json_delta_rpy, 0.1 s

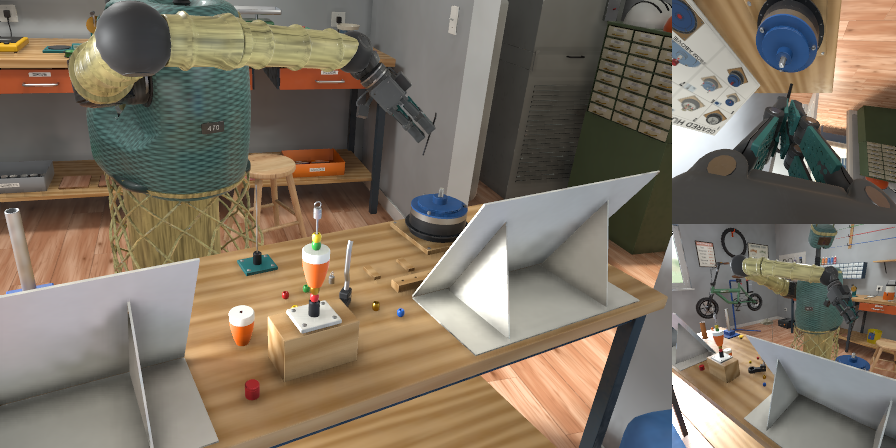R 613 320 251, 45 56 -69, -78 63 1, 3. Camera 1502 -578 613, -72 54 -44, 58 81 5

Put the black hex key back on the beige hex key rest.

{"arm": {"position": {"x": 4.4, "y": -7.4, "z": -0.1}, "rotation": {"roll": -2.3, "pitch": 2.3, "yaw": -5.7}, "grip": 0.00}}
